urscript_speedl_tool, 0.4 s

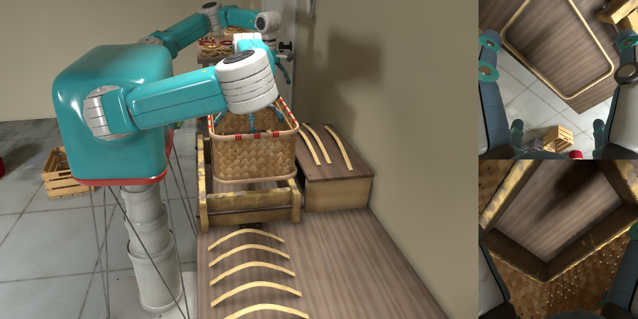R 13 403 901, -1 100 0, -99 -1 -11, 126, tips 0 -91 108, 102 0 103, 0 94 110, -102 0 103. L 93 400 1264, 0 100 0, 17 0 -99, 126, tips 0 78 120, 78 0 120, 0 -77 120, -77 0 120. Base. Camera 628, -2 49 87, 100 3 0

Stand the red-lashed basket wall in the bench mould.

speedl(in_tool([-0.071, 0.044, 0.068, 0.00, 0.00, 0.00]), a=5) # right
rq_move(0) # right
set_thumb([0.000, 0.000, 0.000]) # right
set_index([0.000, 0.000, 0.000]) # right
set_middle([0.000, 0.000, 0.000]) # right
set_ring([0.000, 0.000, 0.000]) # right
speedl(in_tool([0.000, 0.000, 0.000, 0.00, 0.00, 0.00]), a=5) # left
rq_move(0) # left
set_thumb([0.000, 0.000, 0.000]) # left
set_index([0.000, 0.000, 0.000]) # left
set_middle([0.000, 0.000, 0.000]) # left
set_ring([0.000, 0.000, 0.000]) # left
set_base([0.000, 0.000, 0.000])
